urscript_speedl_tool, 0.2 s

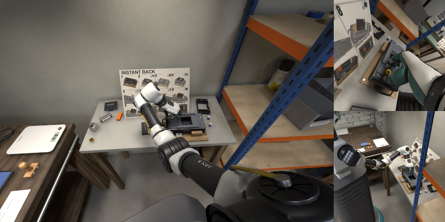R 30 598 529, -1 100 0, 100 1 6, 23, tips 13 27 124, 24 66 125, 6 65 125, -10 42 56, -22 41 52. Base. Head -26 46. Camera 1537, 0 72 69, 100 0 0

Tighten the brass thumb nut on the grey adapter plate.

speedl(in_tool([-0.006, 0.001, 0.001, -0.03, 0.02, -2.01]), a=5)
rq_move(188)
set_thumb([0.000, 0.000, 0.000])
set_index([-0.002, 0.006, 0.001])
set_middle([0.000, 0.006, 0.000])
set_ring([0.000, -0.003, 0.013])
set_little([0.001, -0.008, 0.013])
set_base([0.000, 0.000, 0.00])
set_head([0.00, 0.00])
